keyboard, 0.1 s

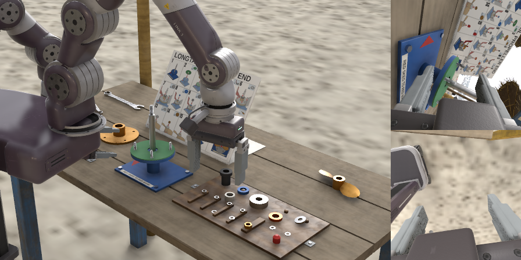R 43 608 1113, 0 100 0, 87 0 -50, 94. L -258 843 1730, 74 30 60, 13 -94 31, 66. Base. Camera 945, 0 42 91, 100 0 0

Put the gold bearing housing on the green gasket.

L> a7 w18 k5 q3 j1
